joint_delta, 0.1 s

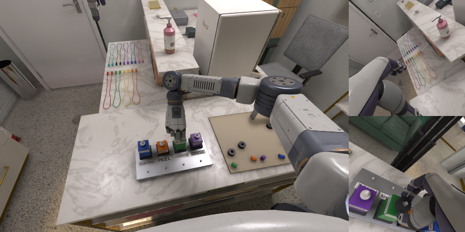R joints 73 26 -90 79 110 -98 -117, 464 -109 140, -1 0 -100, -99 15 1, 28, tips 15 23 124, 24 68 126, 6 65 126, -10 41 66, -22 39 60. L joints 106 20 -65 78 66 -102 51, 620 81 560, 0 0 -100, -100 0 0, 96, tips 15 12 123, 21 -106 124, 4 -106 125, -13 -107 122, -28 -104 102. Torso joints 801. Base. Camera 125 -15 687, 62 -13 -77, -20 -98 0

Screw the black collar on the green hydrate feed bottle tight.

R490526516517507540568483t501516497i499493498m500496498r500500497l501500497 L501499500500500499501500 B500500500
